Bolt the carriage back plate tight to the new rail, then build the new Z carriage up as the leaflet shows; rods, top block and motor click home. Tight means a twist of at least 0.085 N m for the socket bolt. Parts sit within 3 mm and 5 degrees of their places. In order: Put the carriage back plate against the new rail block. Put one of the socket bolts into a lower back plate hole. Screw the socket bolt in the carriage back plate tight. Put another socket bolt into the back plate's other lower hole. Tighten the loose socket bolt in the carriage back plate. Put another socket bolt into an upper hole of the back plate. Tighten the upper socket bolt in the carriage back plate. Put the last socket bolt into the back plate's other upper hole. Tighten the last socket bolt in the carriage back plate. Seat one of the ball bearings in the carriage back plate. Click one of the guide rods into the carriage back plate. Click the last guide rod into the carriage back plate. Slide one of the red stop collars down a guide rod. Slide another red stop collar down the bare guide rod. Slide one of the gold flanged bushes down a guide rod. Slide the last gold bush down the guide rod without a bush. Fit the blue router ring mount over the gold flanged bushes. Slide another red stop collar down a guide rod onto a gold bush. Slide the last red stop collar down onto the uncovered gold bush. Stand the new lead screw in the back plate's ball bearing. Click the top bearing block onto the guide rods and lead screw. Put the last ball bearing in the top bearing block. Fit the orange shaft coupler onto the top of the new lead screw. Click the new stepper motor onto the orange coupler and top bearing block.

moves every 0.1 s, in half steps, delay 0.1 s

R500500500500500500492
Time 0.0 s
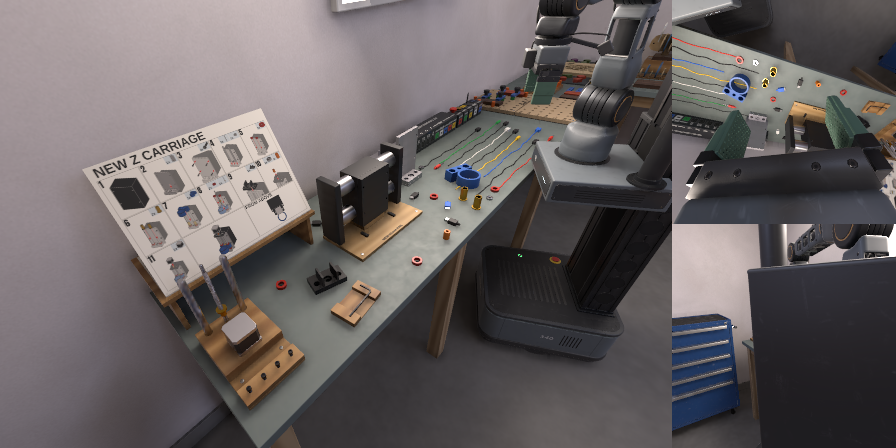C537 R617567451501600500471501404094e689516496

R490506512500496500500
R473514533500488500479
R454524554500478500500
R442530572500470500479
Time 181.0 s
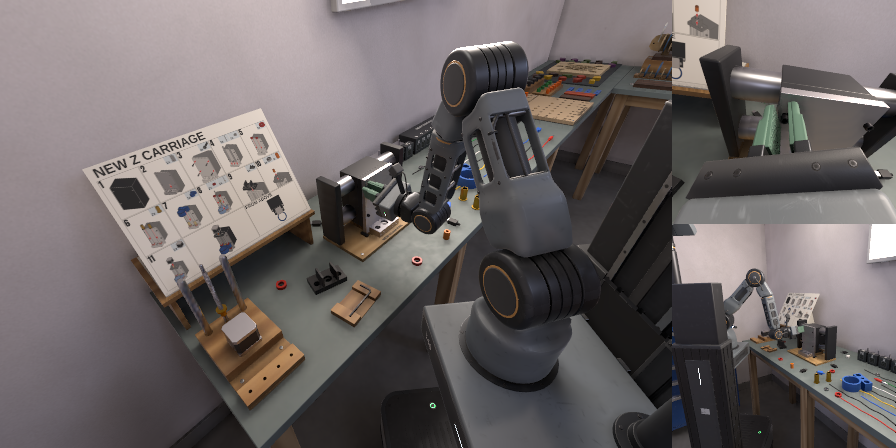C537 R513617440429502570565465567016e554535382

R500500500579500423500
R502500500581500421500
R502500500581498421500
R500500500581498421500
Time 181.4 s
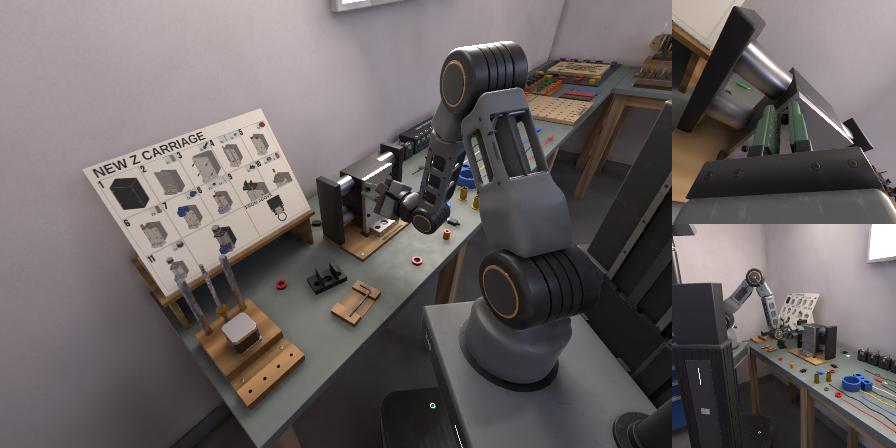C537 R513617440429501570535414537014e554535382

R500500500583500421500
R500500500583500421500
R500500500581498421500
R500500500581498421500
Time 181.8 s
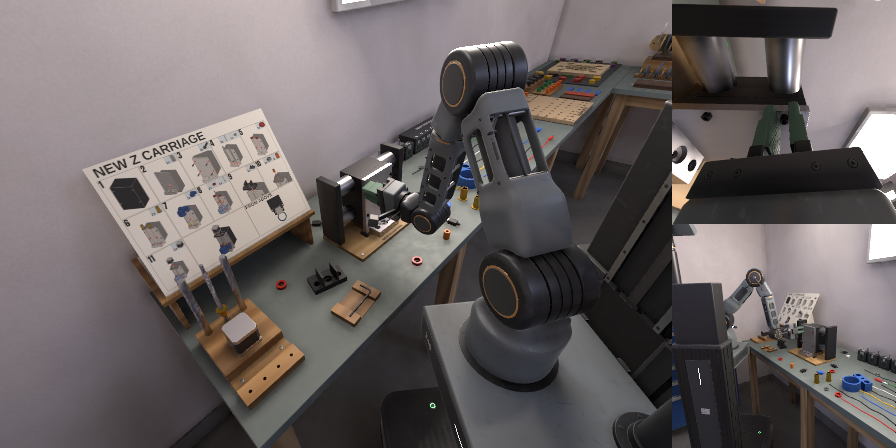C537 R513617440429501570478405480014e554535382

R500500500581500421500
R500500500583500421500
R500500500583500421500
R500500500581500421500
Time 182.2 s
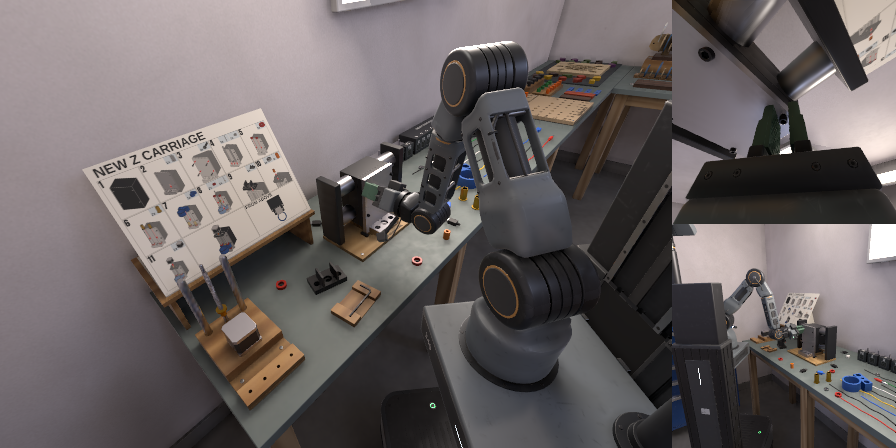C537 R513617440429501570436458436014e554535382

R500500500581500421500
R500500500581498419500
R500500500581498421500
R500498500583500421500
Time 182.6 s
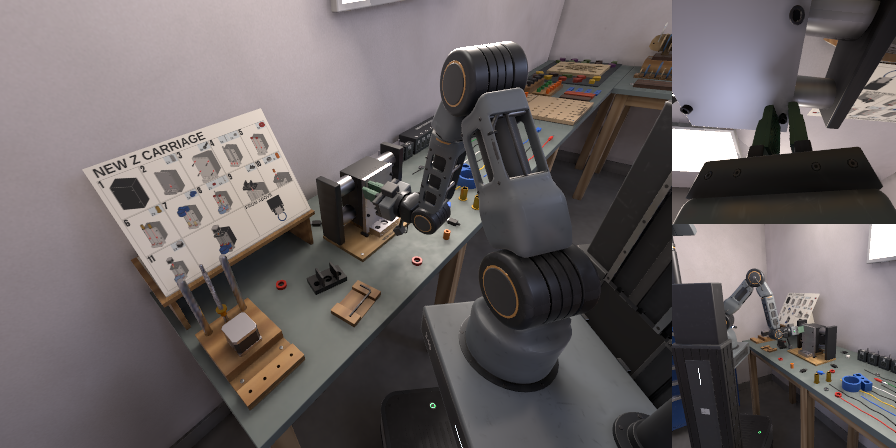C537 R513617440429502570436538434014e554535382

R500500500583500421500
R500500500581500421500
R500500500581500421500
R500500500578498425486
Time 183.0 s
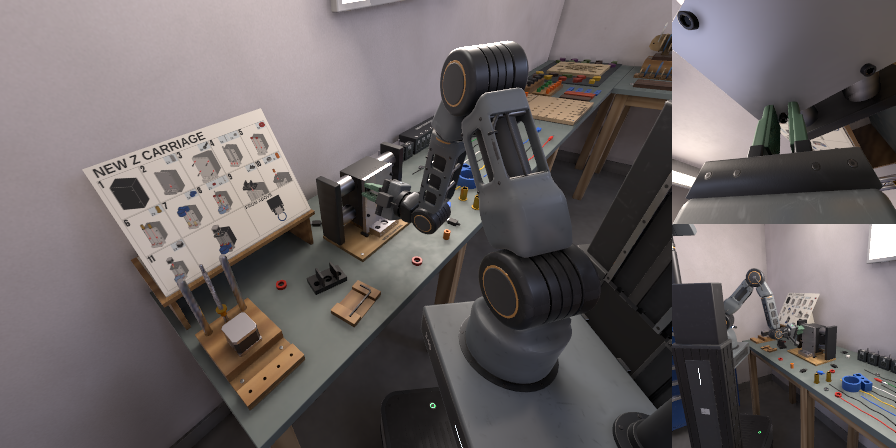C537 R513617440429501570484597482014e554535382

R500500500553498447500
R500500500526500474500
hold
hold
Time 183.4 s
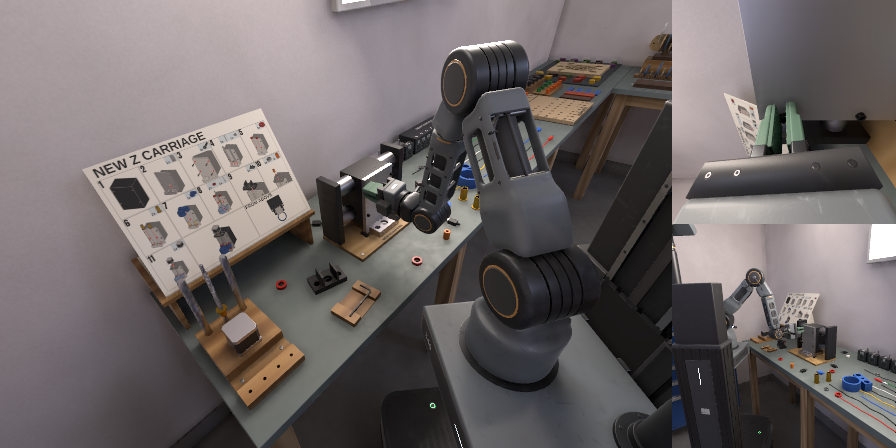C537 R513617440429502570517598514009e554535382

hold
hold
hold
R500500498467500533500
R500500498435500565500
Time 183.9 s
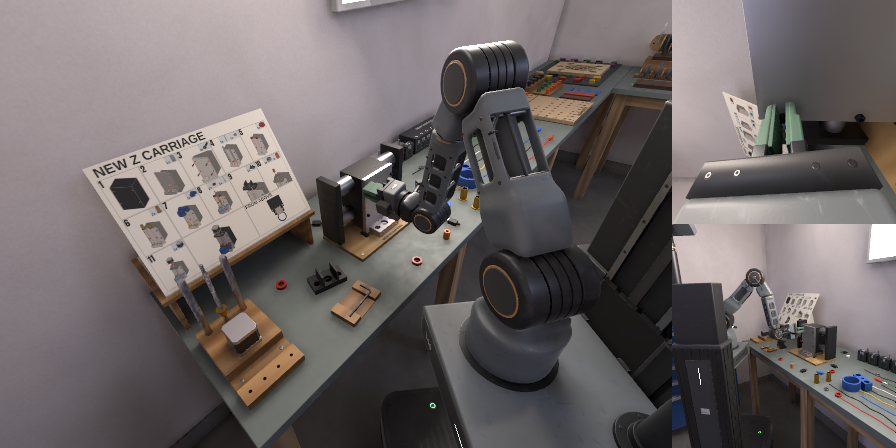C537 R513617440429502570514598512009e554535382

R500500498419500579500
R500500498417500579500
R500500498417502579500
R500500498417502579500
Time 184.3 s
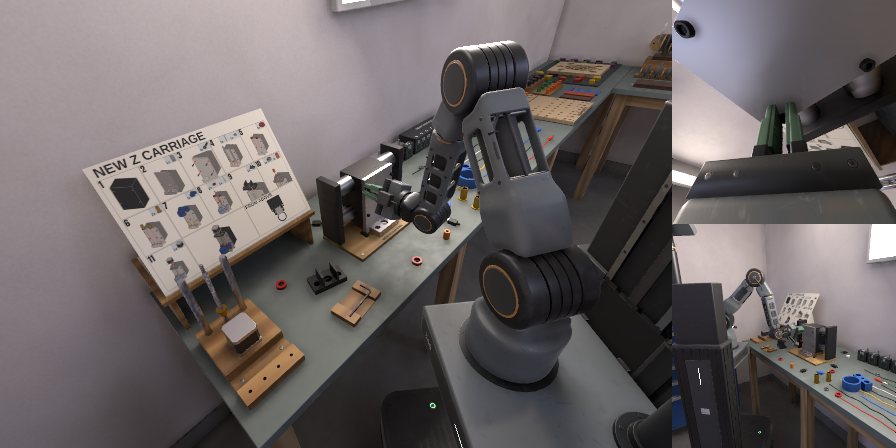C537 R513617441429501570455575453009e554535382

R500500498417500581500
R500500498417500581500
R500500498417500579500
R500500498417500579500
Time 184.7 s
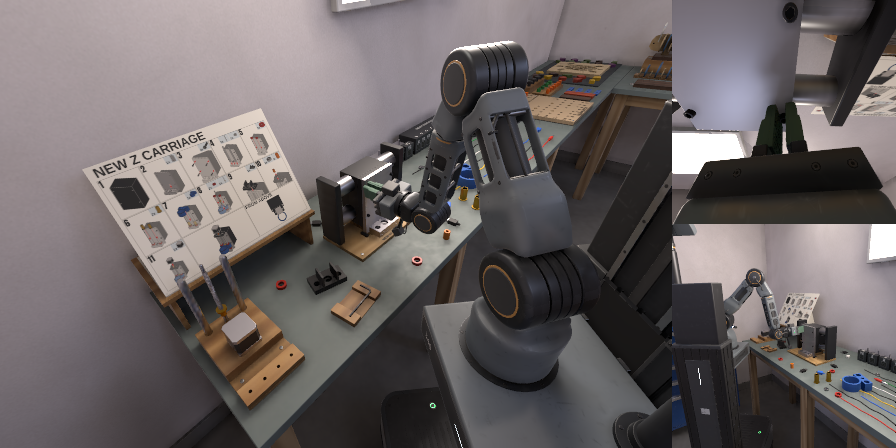C537 R513617441429501570430512429009e554535382

R500500498417502579500
R498500498417502579500
R498500498417500581500
R497500496417500581500
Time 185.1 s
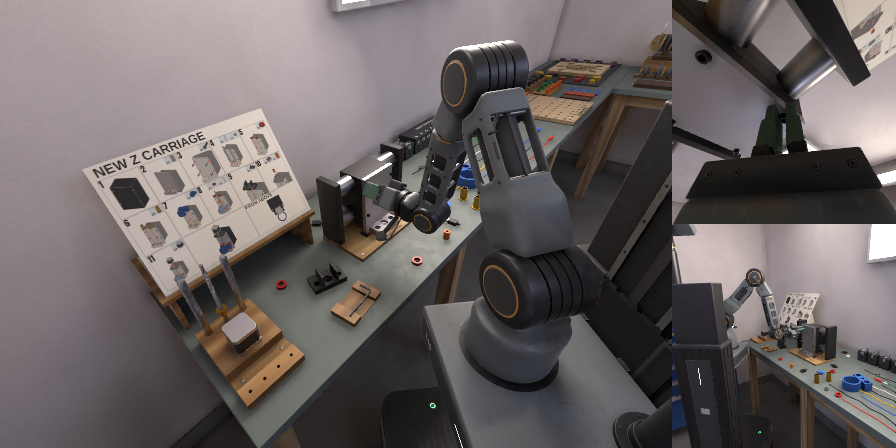C537 R513617441429501570451427452009e554535382

R497500496417500579500
R497500496417500581500
R499500496417500581500
R499500496417500579500
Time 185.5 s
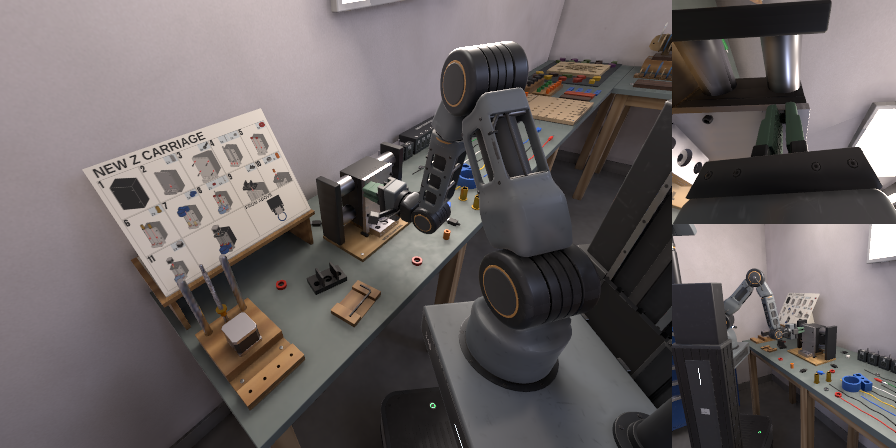C537 R513617441429501571504400506009e554535382

R499500496417500579500
R499500496417500581500
R499500496417500581500
R499500496423500577510
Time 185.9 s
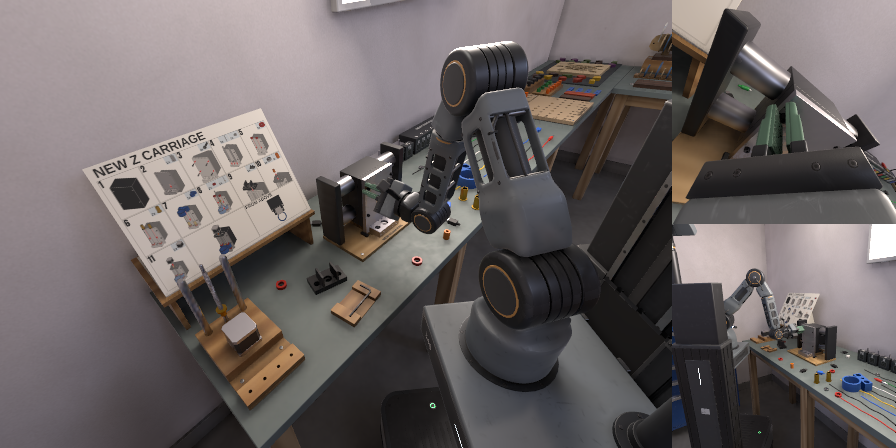C537 R513617441429501570555438557009e554535382

R499500496445500553506
R499500496479500519500
R500498498523500476500
R500498502560500442500
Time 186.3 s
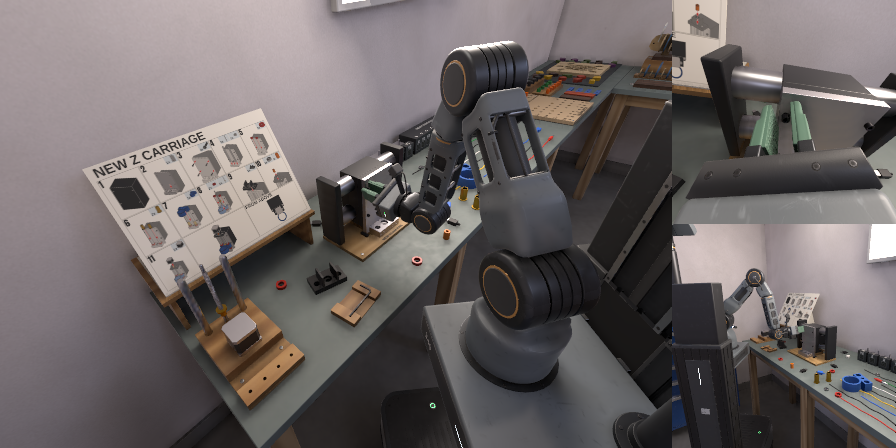C537 R513617440429502570565464567018e554535382

R500500500580500425500
R500500500583498421500
R500500500581498421500
R500500500581500421500
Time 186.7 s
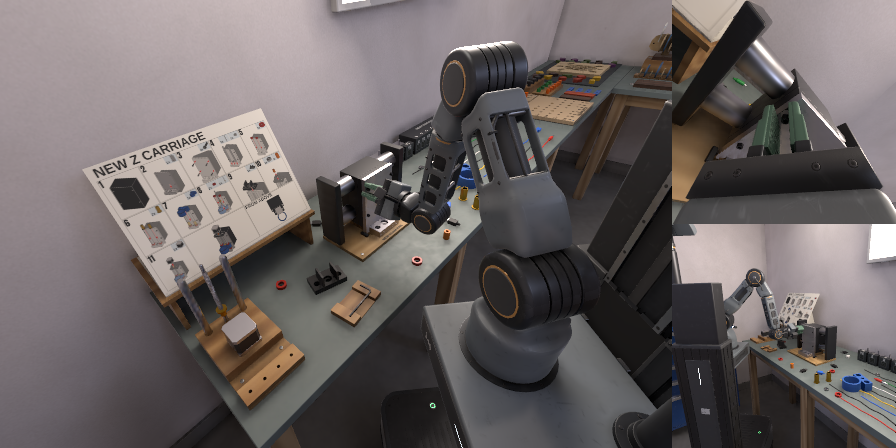C537 R513617440429501570528409530015e554535382

R500500500583500421500
R500500500583500421500
R500500500581500421500
R500500500581498421500
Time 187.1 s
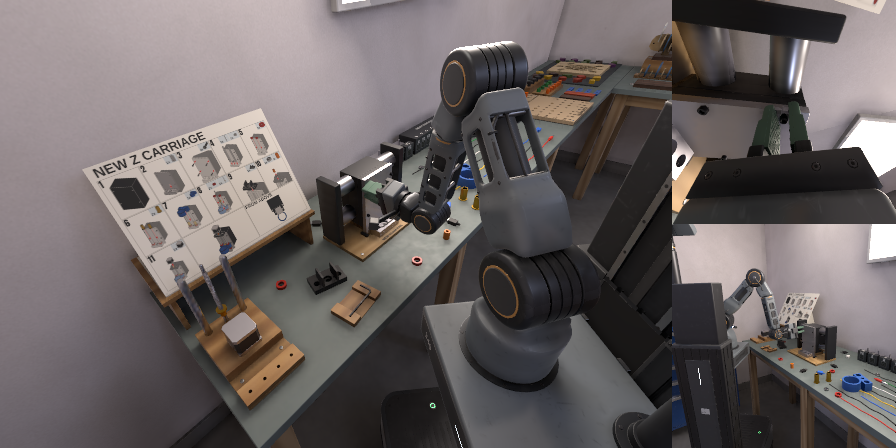C537 R513617440429501571465413466015e554535382

R500500500583498419500
R500500500583500421500
R498500500581500421500
R500500500581500421500
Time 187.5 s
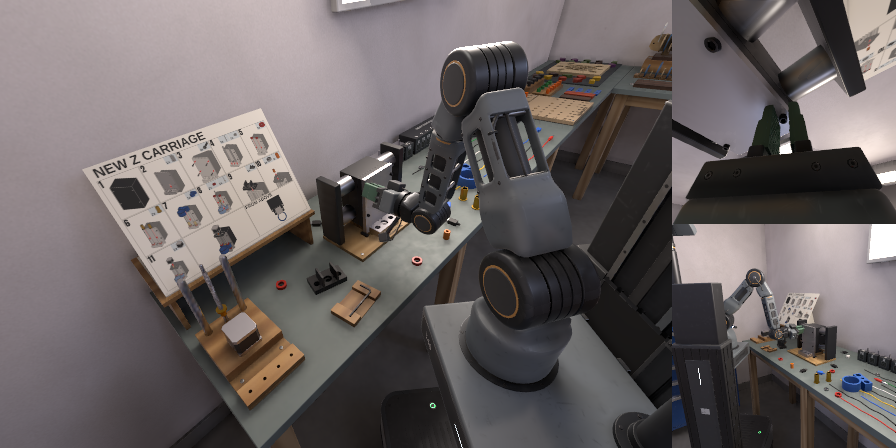C537 R513617440429501570433467433015e554535382

R500498500581500421500
R500500500581498421500
R500500500583498421500
R500500500583500421500
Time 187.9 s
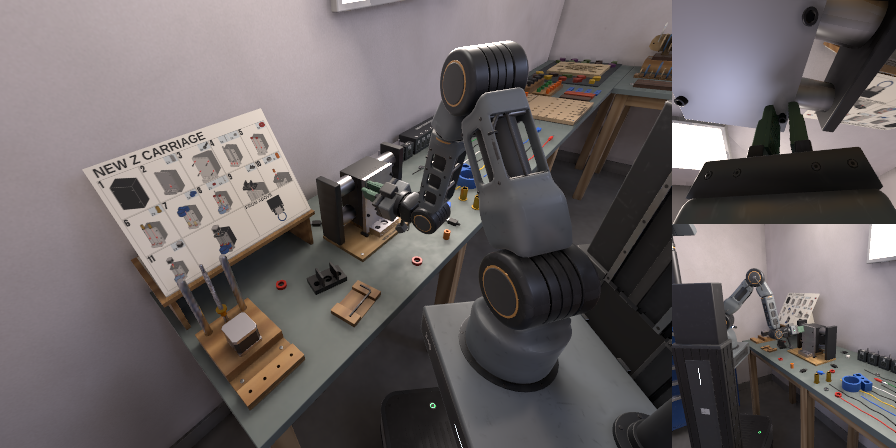C537 R513617440429501570443557441015e554535382

R500500500581500421500
R500500500581500421500
R500500500583500421500
R500500500578500425485
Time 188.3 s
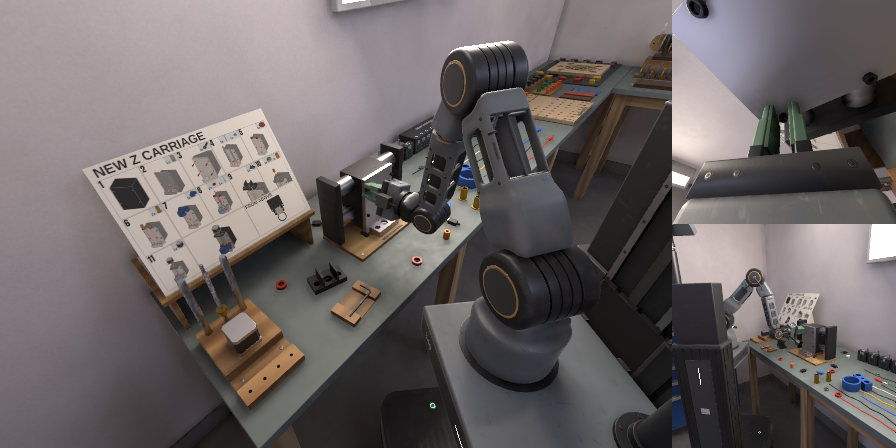C537 R513617440429501570491599490015e554535382

R500500500553500447500
R500500500524500474500
R500500500509500493500
hold
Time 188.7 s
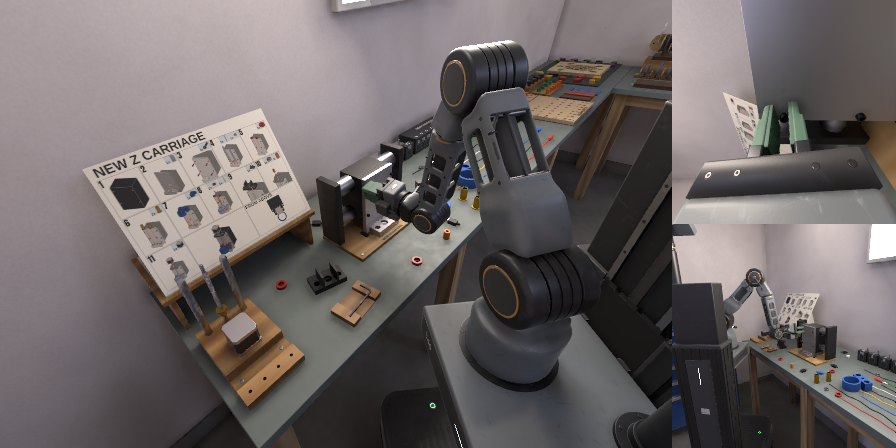C537 R513617440429502570516598514011e554535382

hold
hold
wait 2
R500500500466500531500
R500500500433500563500
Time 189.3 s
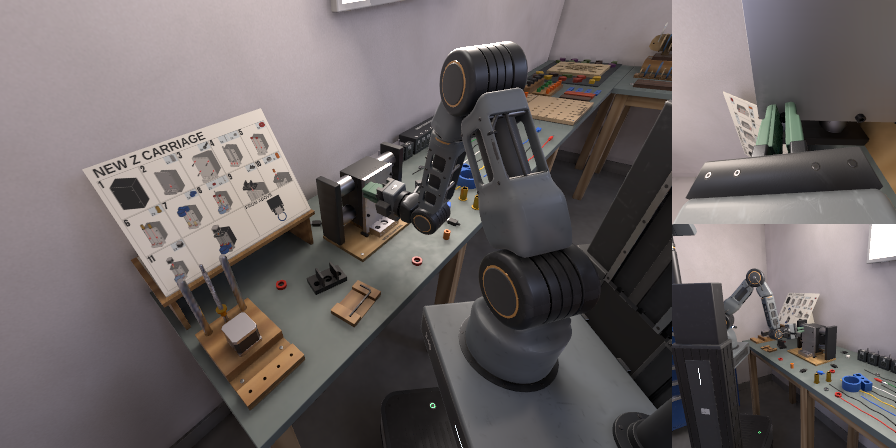C537 R513617440429501570514598513008e554535382

R500500500419500577500
R500500500419500579500
R500500500417500579500
R500502500417500579500
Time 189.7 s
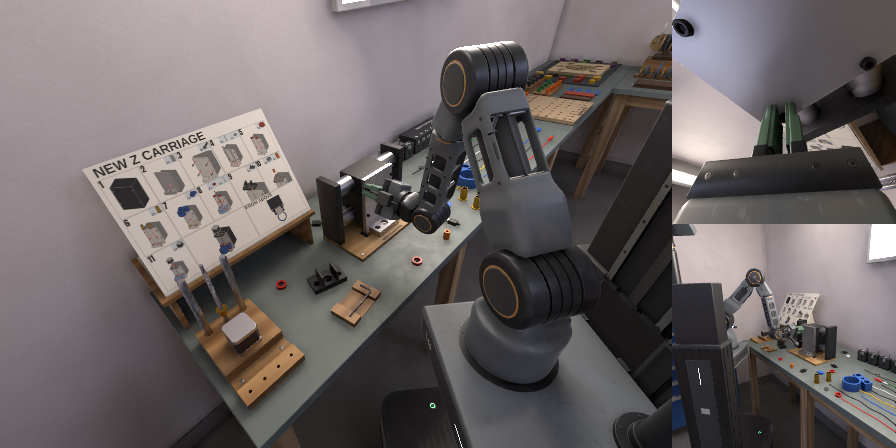C537 R513617440429501570460581458008e554535382

R500502500417502579500
R500502498417502577500
R500502498419500577500
R500502498419500579500
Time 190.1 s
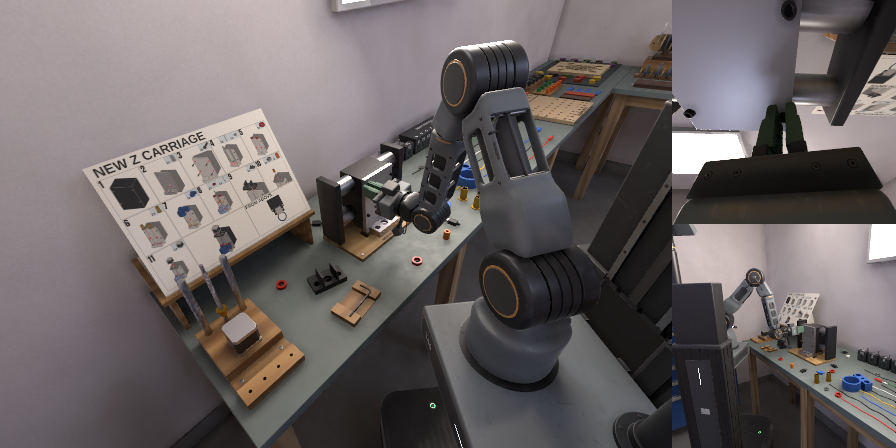C537 R513617441429501571430512429008e554535381

R500502498417500579500
R500502498417500579500
R497502496417500579500
R497502496417500579500
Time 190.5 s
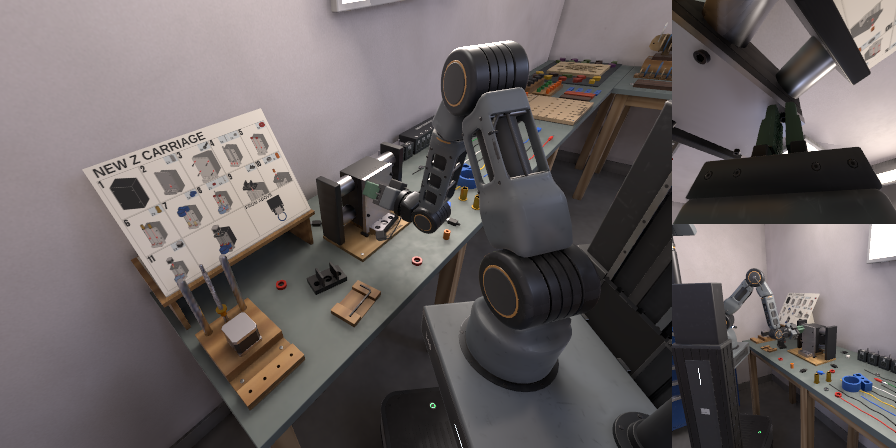C537 R513617441429501570451427452008e554535382

R497502496419500579500
R497502496419500579500
R497502496417500579500
R497500496417500579500
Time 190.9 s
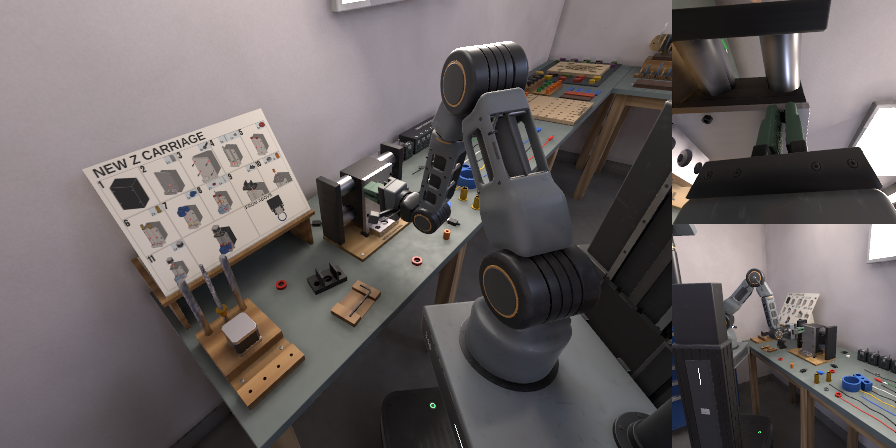C537 R513617441429501571498400499008e554535382

R497500494419500579500
R497500494419500579500
R497498494419500579500
R497498496424500574510
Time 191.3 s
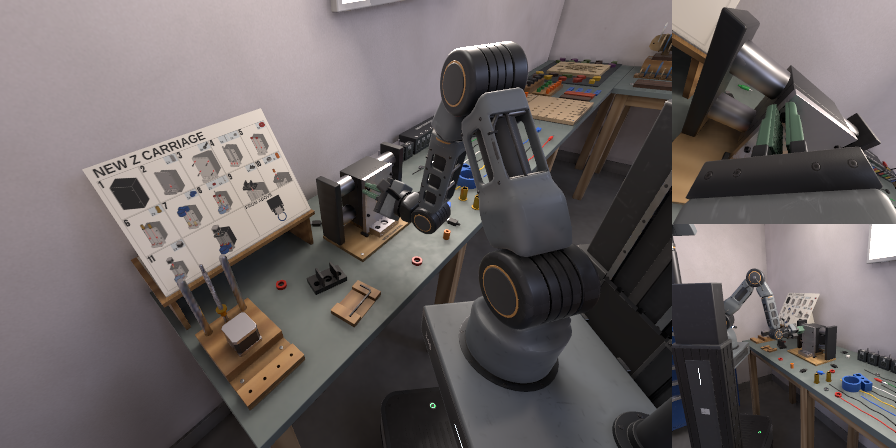C537 R513618441429502571555439557008e554535382

R497498496447500553506
R499498496479500521500
R500498498525500476500
R500500500562498440500
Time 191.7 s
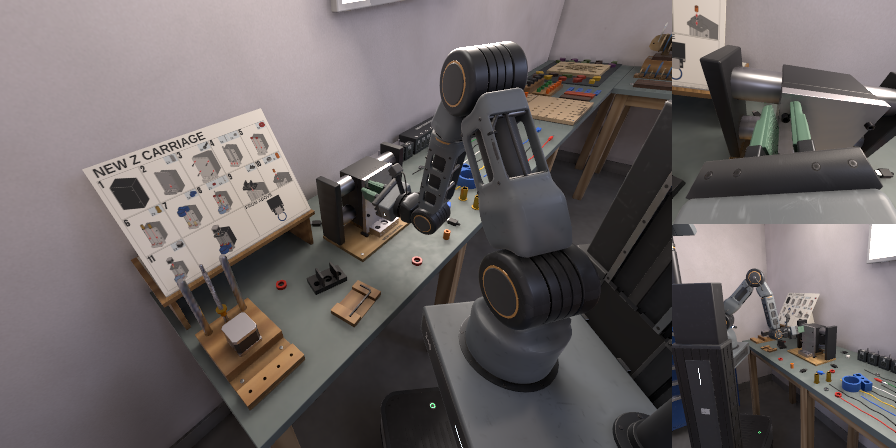C537 R513617440429501570566465567016e554535382

R500500500579498423500
R500500500581500421500
R500500500581500421500
R500500500581498421500
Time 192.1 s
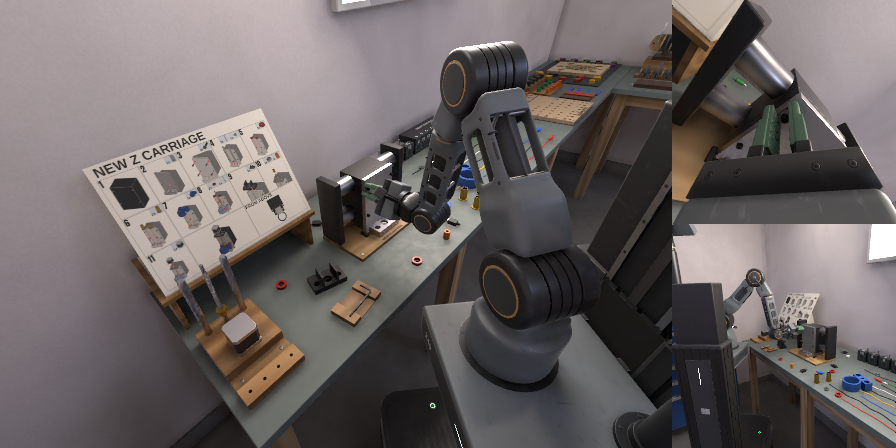C537 R513617440429502570522405524014e554535382

R500500500583498421500
R500498500583500421500
R500500500581500421500
R500500500581500421500
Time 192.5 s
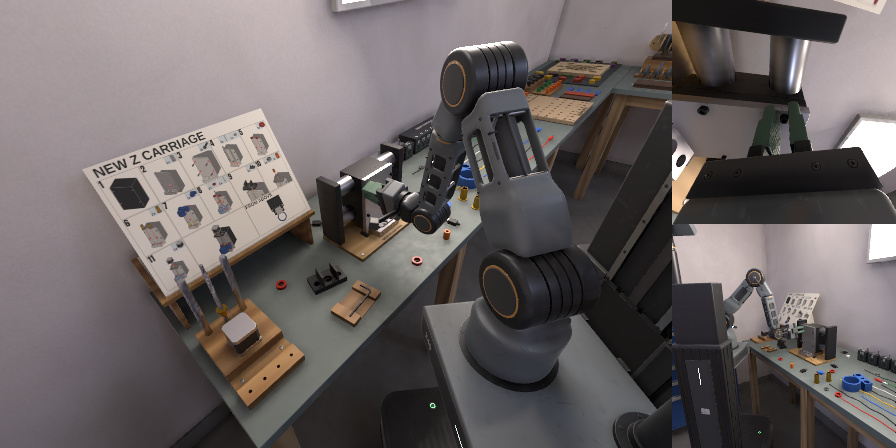C537 R513617440429501570471408473014e554535382

R500500500583498421500
R500500500583498421500
R500500500581500421500
R500500500581500421500
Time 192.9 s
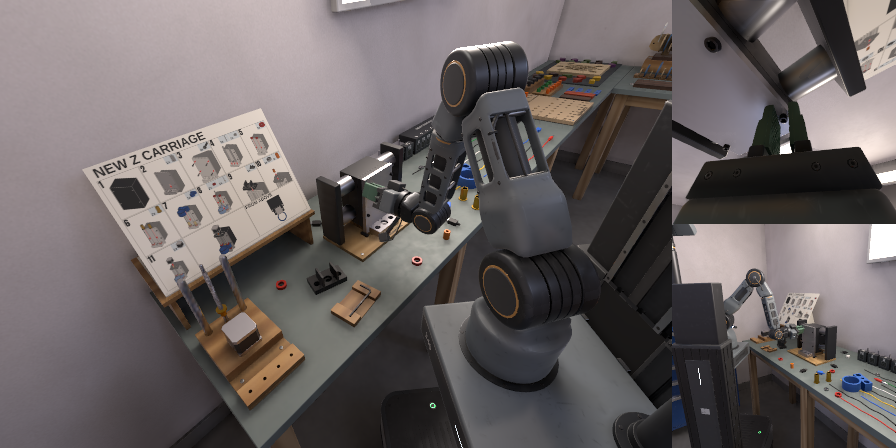C537 R513617440429501570431477431014e554535382

R500500500581500421500
R500500500583500421500
R500500500583500421500
R500500500581500419500
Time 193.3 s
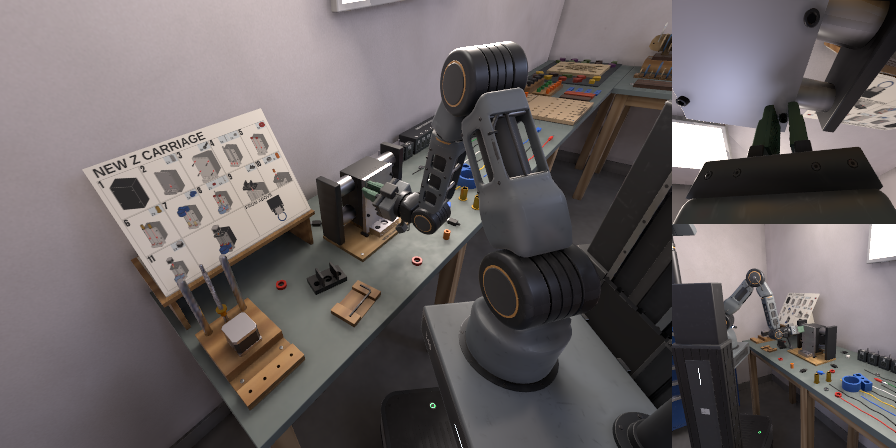C537 R513617440429501570443557441014e554535382

R500500500581500421500
R500498498581498421500
R500500500581498421500
R500500500578500425486
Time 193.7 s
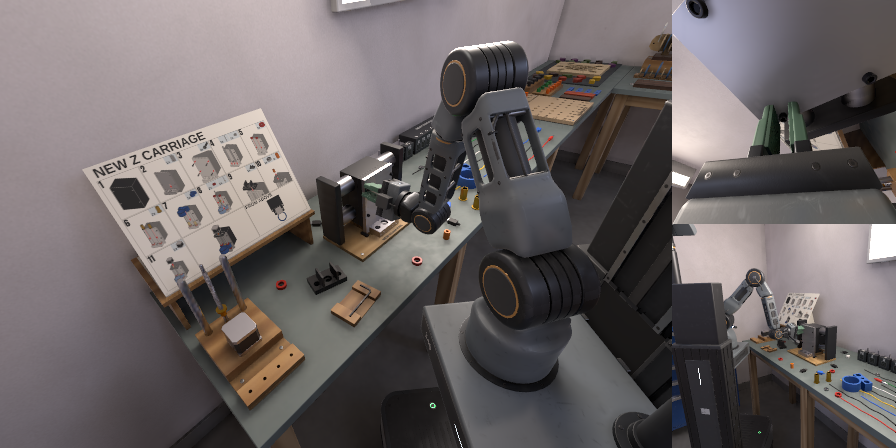C537 R513617440429502570491599489014e554535382

R498500500555500449500
R498500500526500474500
hold
R502500500502500498500
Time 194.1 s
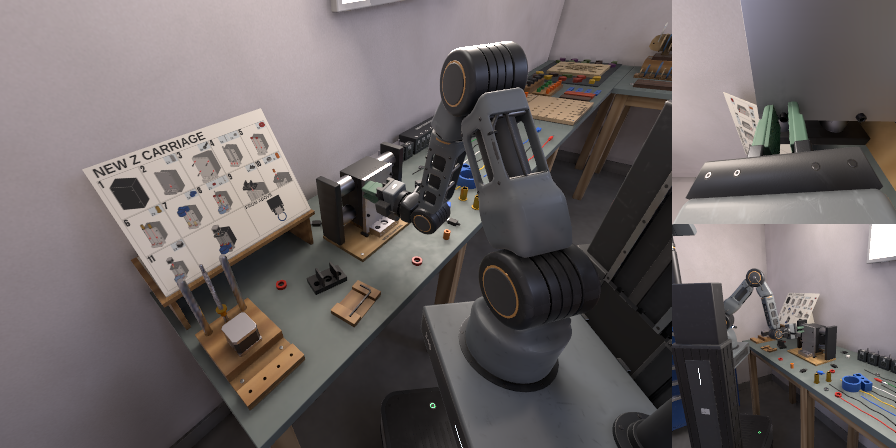C537 R513617440429502570516598514009e554535382

hold
hold
hold
hold
R500500500467500533500
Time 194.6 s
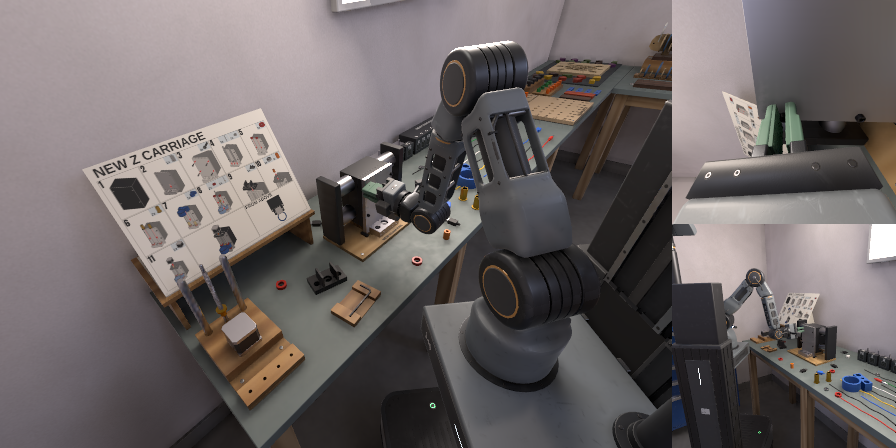C537 R513617440429502570517598515008e554535382

R500500500433500565500
R500500500419500579500
R500500500419502579500
R500500500419502579500
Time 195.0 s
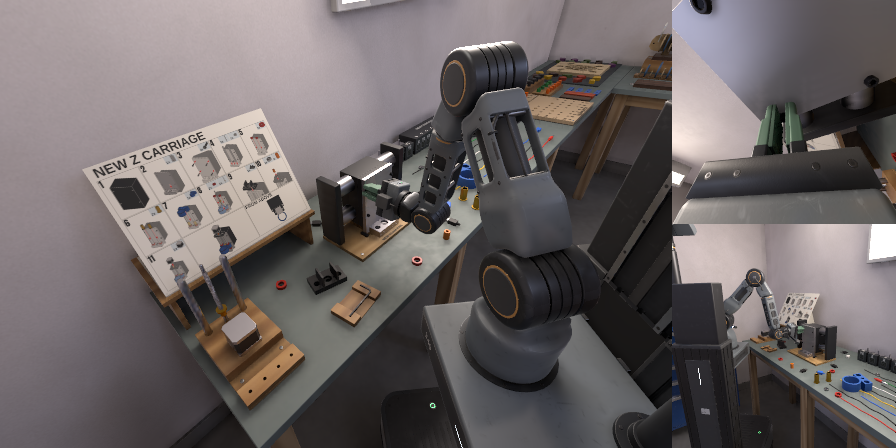C537 R513617440429501570466587464008e554535382

R500502498419500579500
R500502498417500579500
R500502498417500579500
R500502498417500577500
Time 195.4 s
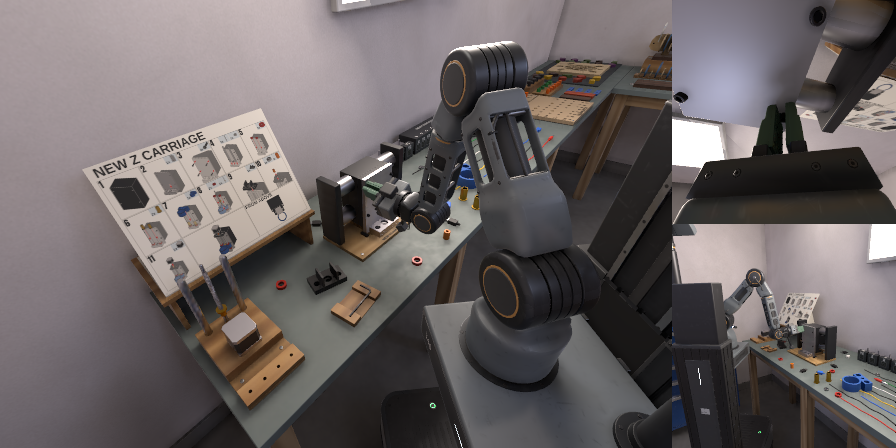C537 R513617441429501570431522431008e554535382

R500502498417500577500
R500502498417500579500
R499502496419500579500
R499502496419500579500
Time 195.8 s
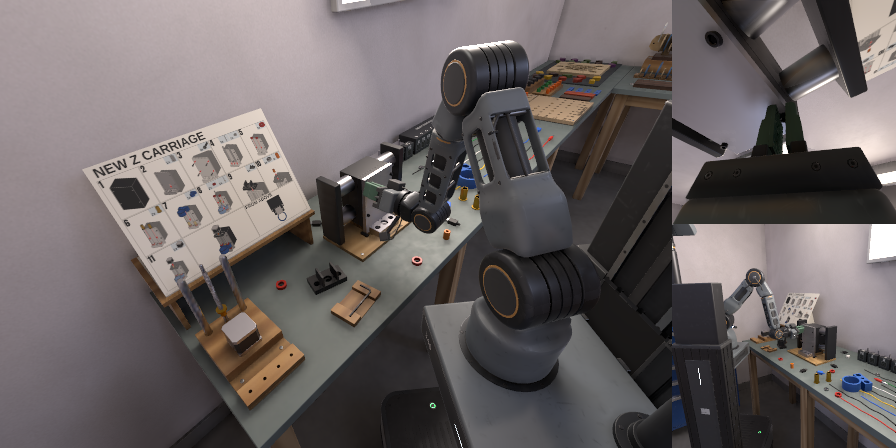C537 R513617441429501570442443442008e554535382

R499502496417500579500
R499502496417500579500
R497502496417500579500
R497500494417500579500
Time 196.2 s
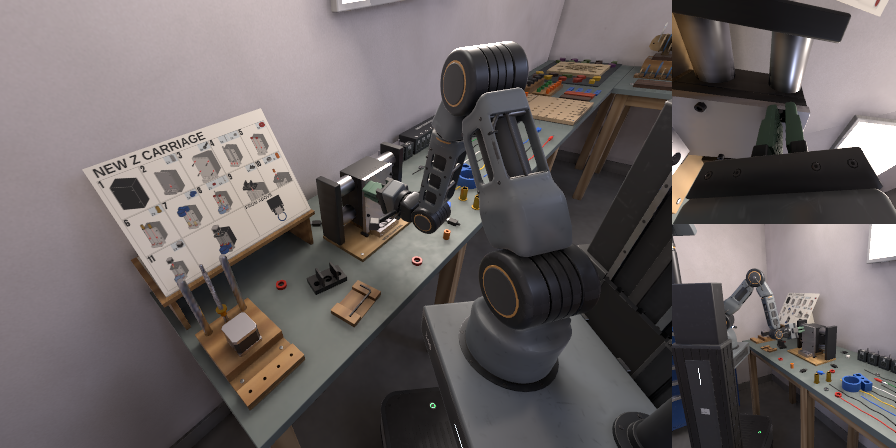C537 R513617441429501571483403485008e554535382

R497500494419500579500
R497500494419500579500
R497500494419500579500
R497498496417500579500
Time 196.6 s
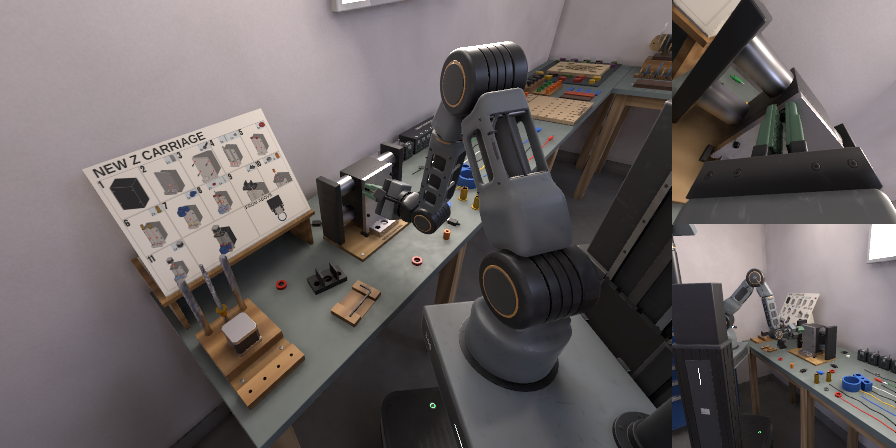C537 R513617441429501571539418541008e554535382

R499498496422500575510
R499498496447500551506
hold
R497498496525498476500
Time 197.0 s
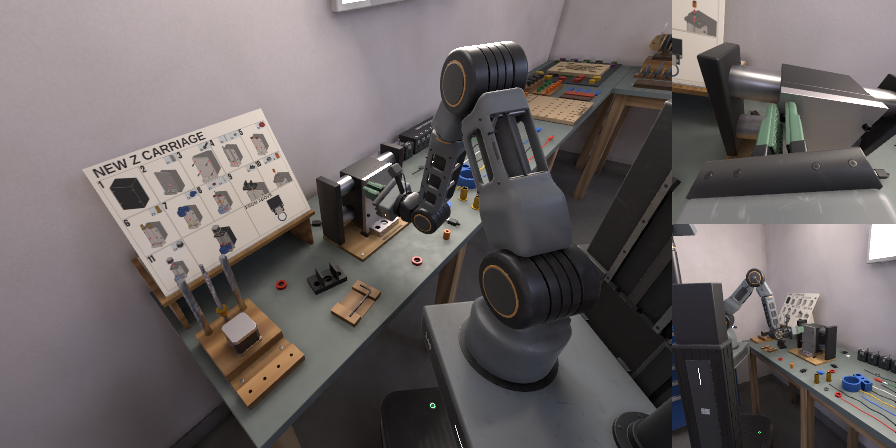C537 R513617441429502570566467567012e554535382

R498500498562498440500
R500500500579498423500
R500500500583500421500
R500500500583500421500
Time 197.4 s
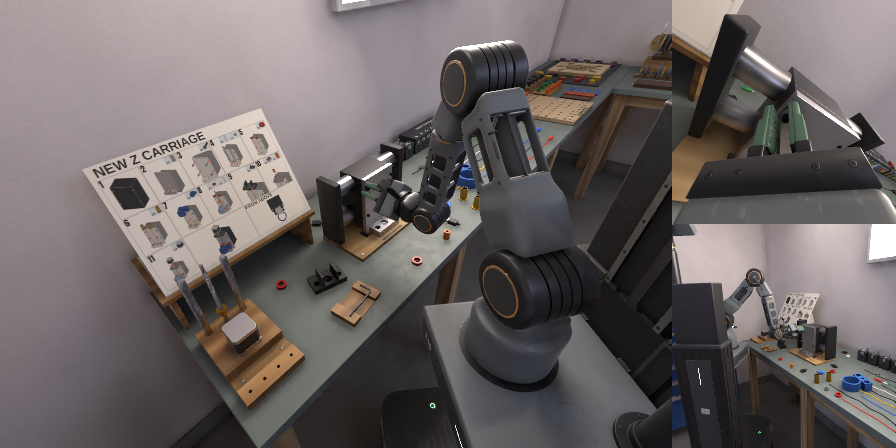C537 R513617440429502570541419543014e554535381

R500500500581498421500
R500500500581498421500
R500500502583500421500
R500500500583500421500
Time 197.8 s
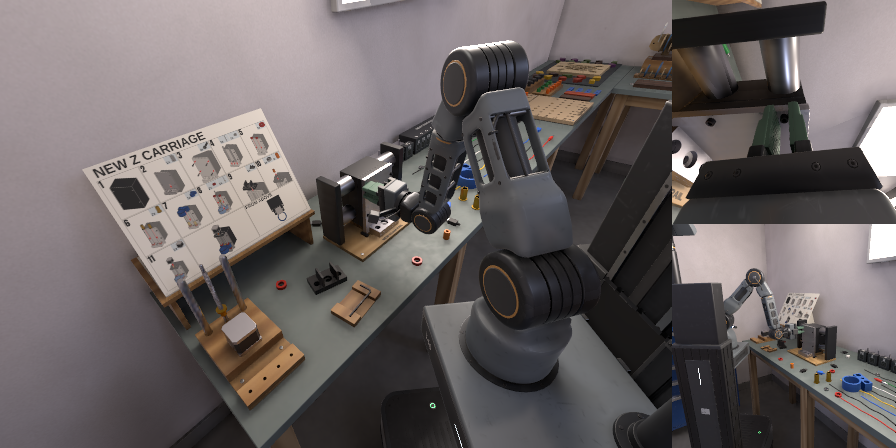C537 R513617440429502570485402487014e554535382

R500498500581498421500
R500498500581498421500
R500500500581500421500
R500502500581500421500
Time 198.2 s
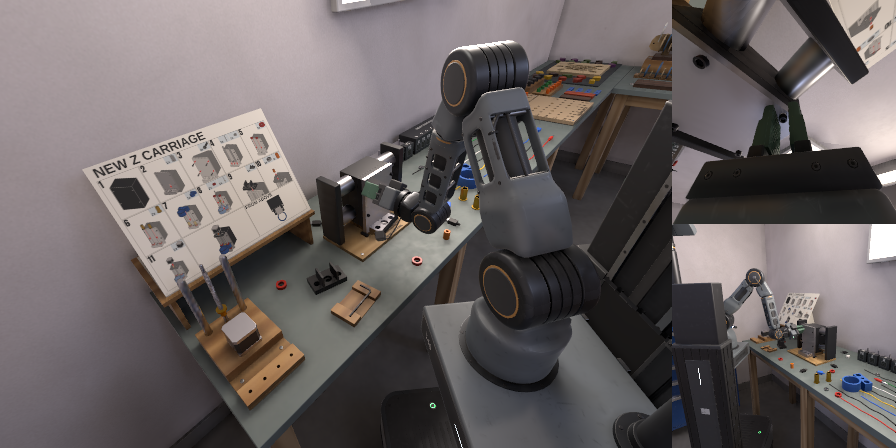C537 R513617440429501570439449439014e554535382

R500500500581498421500
R500500500583498421500
R500500500583500421500
R500500500581500421500
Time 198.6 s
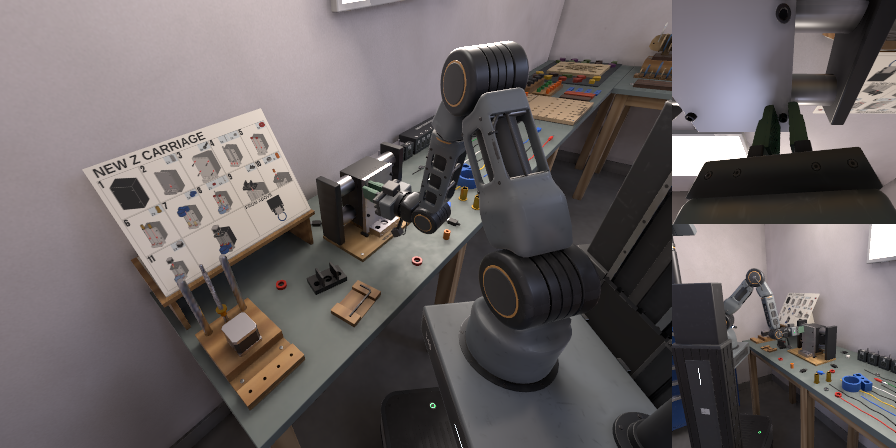C537 R513617440429501570433529431014e554535382

R500500500581500421500
R500500500583500421500
R500500500583498421500
R500500500581498421500
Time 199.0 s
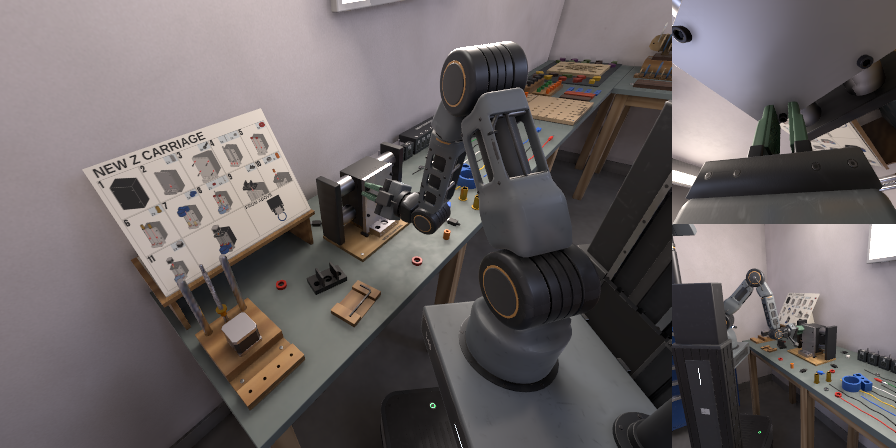C537 R513617440429501570470590469014e554535382

R500498500576500426486
R500500498553500449500
R500500498526500474500
R500500500509500491500
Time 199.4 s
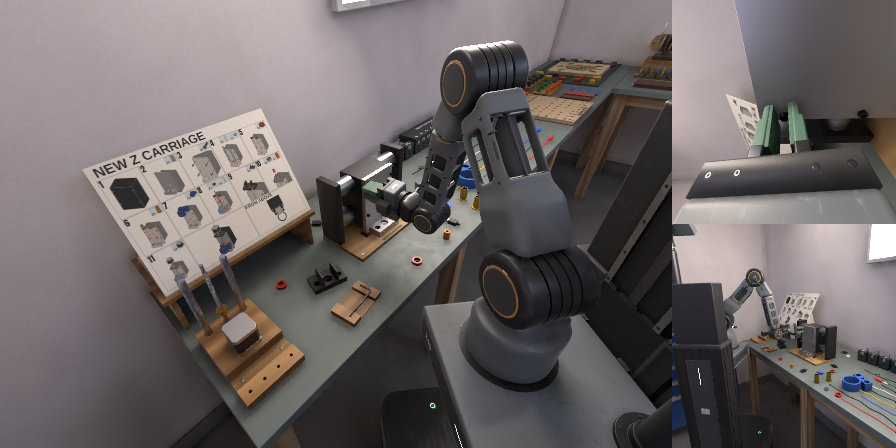C537 R513617440429502570516598514010e554535382

hold
hold
hold
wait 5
R498498502467500533500
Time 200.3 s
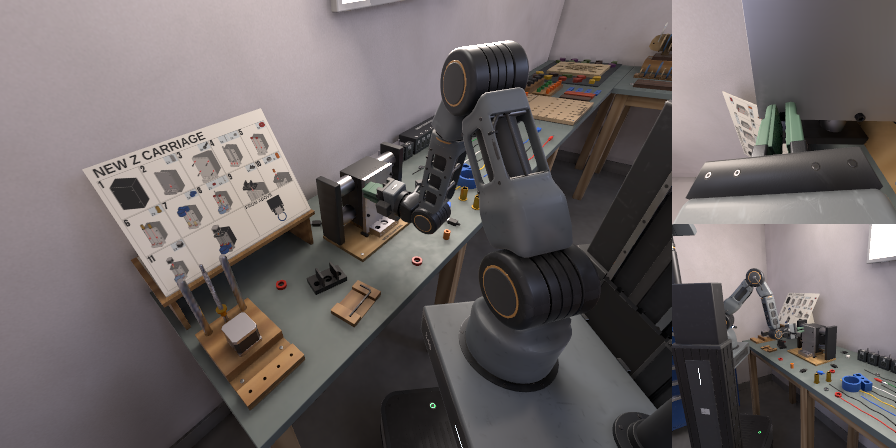C537 R513617440429502570517598514009e554535382

R498498502435500565500
R498498502421502579500
R498500502417502579500
R498500502417500579500
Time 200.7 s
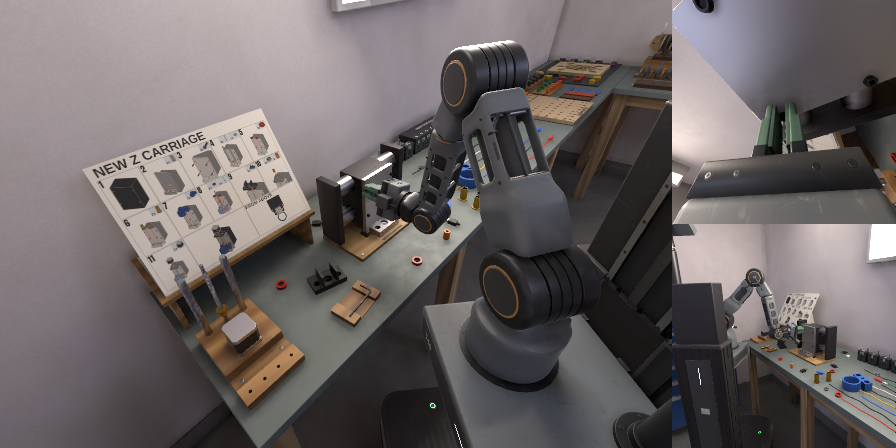C537 R513617440429501570466587464009e554535381

R498500500417500579500
R498502500417502579500
R498502500417502579500
R498502500417500579500
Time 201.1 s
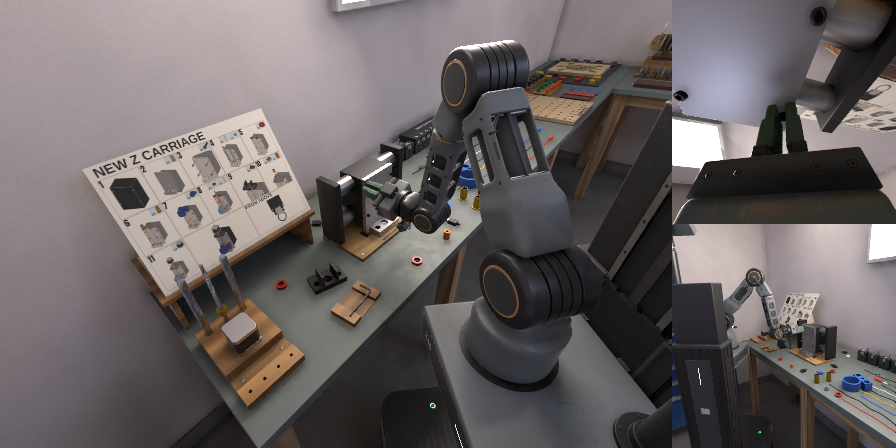C537 R513617440429501571432523431009e554535381

R498502500417500581500
R498502498417500581500
R496502499417500579500
R496502499417500579500
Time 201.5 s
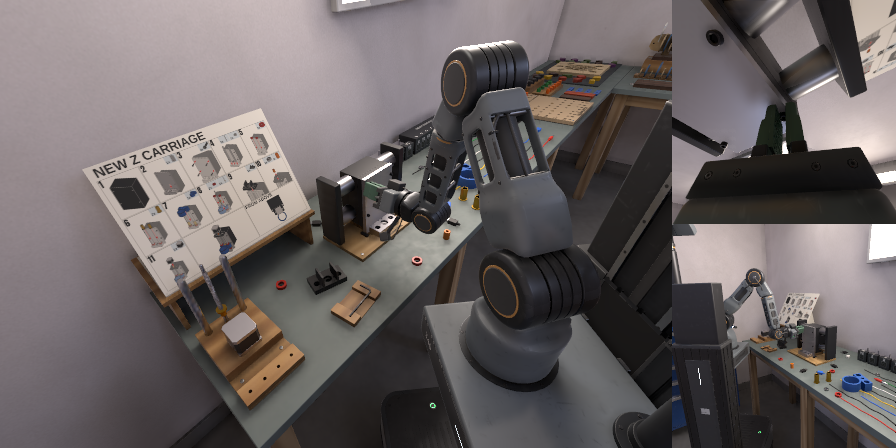C537 R513617441429501571438452438009e554535382

R496502499417500579500
R495502497415500582500
R495500497417500581500
R495500497417500579500
